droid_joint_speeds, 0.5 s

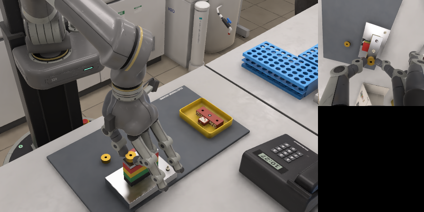R joints 20 38 31 65 -49 99 -44, 707 -31 131, 0 0 -100, 93 37 0, 18, tips 0 -22 175, 30 110 169, 0 19 177, -30 111 167. Torso joints 594. Base. Camera 1232 -297 769, -64 41 -65, 53 85 2

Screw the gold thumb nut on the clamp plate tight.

[-0.14, -0.06, -0.28, 0.02, 0.21, -0.06, 1.80, 0.98, 0.000, -0.001, 0.002, 0.000, -0.002, 0.000, 0.000, 0.000, 0.000, 0.000, -0.024, 0.014, -0.003, 0.000, 0.000, 0.000]
